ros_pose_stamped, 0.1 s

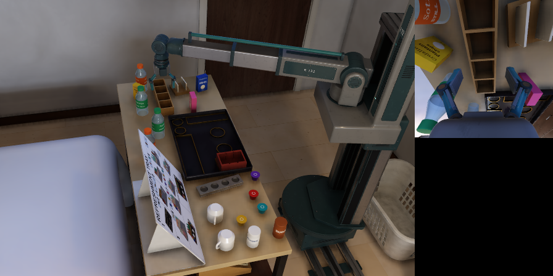R 871 -144 82, -1 1 -100, -97 -23 1, 86. Base. Camera 703 1532 1225, -3 -75 -66, -100 0 4
pose: {position: {x: 0.8706, y: -0.1444, z: 0.0821}, orientation: {x: -0.784, y: 0.621, z: 0.005, w: 0.001}}
gripper: {position: 0.0863}
base: {forward: 0.0000, left: 0.0000, turn_left: 0.000}

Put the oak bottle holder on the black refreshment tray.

pose: {position: {x: 0.8770, y: -0.1535, z: 0.0651}, orientation: {x: -0.795, y: 0.607, z: -0.001, w: 0.001}}
